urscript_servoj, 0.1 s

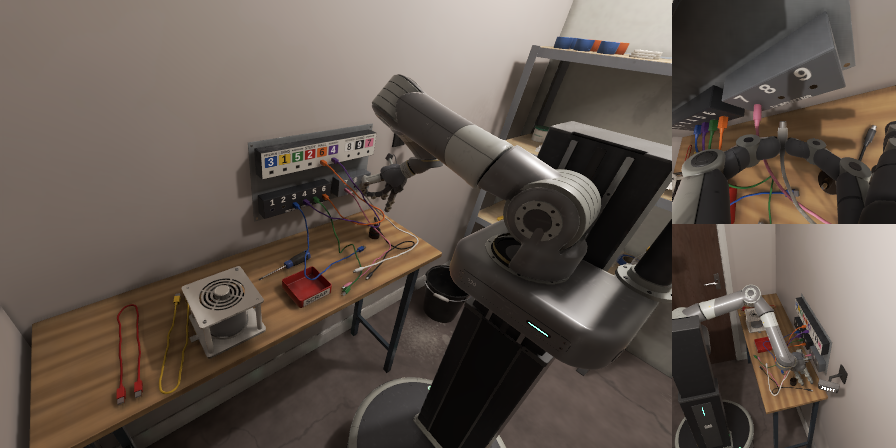R joints 83 73 -54 96 -35 -99 -139, -111 -644 986, 45 -58 -68, -81 6 -58, 5, tips 0 -17 158, 30 126 156, 0 11 161, -30 126 156. Torso joints 919. Base. Camera 655 163 1562, -52 -66 -55, -81 58 7
servoj([1.4467, 1.2756, -0.9481, 1.6719, -0.6055, -1.7194, -2.4338])
rq_move(247)
set_thumb([0.000, -0.017, 0.158])
set_index([0.030, 0.126, 0.156])
set_middle([0.000, 0.011, 0.161])
set_ring([-0.030, 0.126, 0.156])
set_torso([0.919])
set_base([0.000, 0.000, 0.0000])

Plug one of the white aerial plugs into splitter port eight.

servoj([1.4646, 1.2782, -0.9405, 1.6431, -0.6220, -1.7327, -2.4100])
rq_move(255)
set_thumb([0.000, -0.007, 0.152])
set_index([0.030, 0.127, 0.155])
set_middle([0.000, -0.005, 0.152])
set_base([0.000, 0.000, 0.0004])
